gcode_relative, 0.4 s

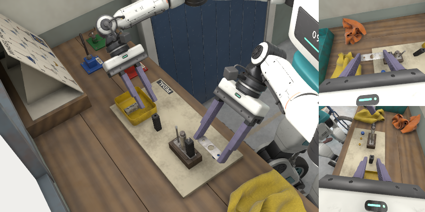R 577 -164 114, -21 66 -72, 95 30 0, 34. L 468 90 153, 66 22 -72, 32 -95 0, 82. Camera 635 570 876, -8 -67 -73, -95 27 -14

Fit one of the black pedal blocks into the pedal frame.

T1 G91 G1 X-7.7 Y25.2 Z-42.3 A0.0 B0.0 C0.0 S40.0
T2 G91 G1 X0.0 Y0.0 Z0.0 A0.0 B0.0 C0.0 S72.2
